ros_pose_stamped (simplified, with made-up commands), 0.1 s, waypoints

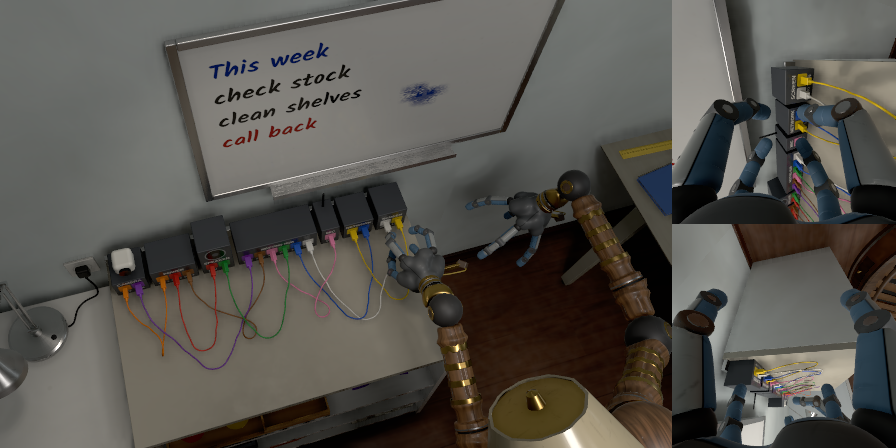R 744 -405 94, 9 50 -86, -59 73 36, 195, tips 0 -110 179, 109 0 179, 0 109 179, -109 0 179. L 759 -116 162, 89 -1 -45, -33 -71 -63, 59, tips 0 39 179, 39 0 179, 0 -39 179, -39 0 179. Base. Camera 67 357 1755, 44 -17 -88, -29 -96 4
right_pose: {position: {x: 0.7435, y: -0.4049, z: 0.0943}, orientation: {x: -0.289, y: 0.921, z: 0.231, w: 0.120}}
right_gripper: {position: 0.1954}
right_thumb: {thumb_x: 0.0000, thumb_y: -0.1096, thumb_z: 0.1789}
right_index: {index_x: 0.1094, index_y: 0.0000, index_z: 0.1790}
right_middle: {middle_x: 0.0000, middle_y: 0.1094, middle_z: 0.1790}
right_ring: {ring_x: -0.1094, ring_y: 0.0000, ring_z: 0.1790}
left_pose: {position: {x: 0.7594, y: -0.1161, z: 0.1615}, orientation: {x: -0.786, y: 0.328, z: -0.484, w: 0.198}}
left_gripper: {position: 0.0592}
left_thumb: {thumb_x: 0.0000, thumb_y: 0.0393, thumb_z: 0.1786}
left_index: {index_x: 0.0394, index_y: 0.0000, index_z: 0.1788}
left_middle: {middle_x: 0.0002, middle_y: -0.0394, middle_z: 0.1787}
left_ring: {ring_x: -0.0393, ring_y: 0.0002, ring_z: 0.1792}
base: {forward: 0.0000, left: 0.0000, turn_left: 0.000}

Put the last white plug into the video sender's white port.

right_pose: {position: {x: 0.7443, y: -0.4045, z: 0.0937}, orientation: {x: -0.286, y: 0.923, z: 0.228, w: 0.121}}
left_pose: {position: {x: 0.6516, y: -0.0915, z: 0.2286}, orientation: {x: -0.787, y: 0.327, z: -0.482, w: 0.203}}
left_gripper: {position: 0.0594}
left_thumb: {thumb_x: 0.0000, thumb_y: 0.0395, thumb_z: 0.1786}
left_index: {index_x: 0.0395, index_y: 0.0000, index_z: 0.1788}
left_middle: {middle_x: 0.0002, middle_y: -0.0395, middle_z: 0.1787}
left_ring: {ring_x: -0.0395, ring_y: 0.0002, ring_z: 0.1791}
